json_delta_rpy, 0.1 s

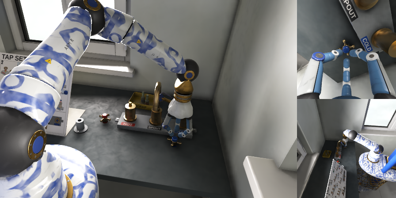R 510 -189 69, 0 0 -100, 68 -74 0, 20, tips 0 -20 145, 15 9 144, -14 8 144. Base. Camera -78 -299 564, 79 32 -52, 40 -91 6

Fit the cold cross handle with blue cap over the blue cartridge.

{"arm": {"position": {"x": -0.1, "y": 0.4, "z": -0.9}, "grip": 0.21}}
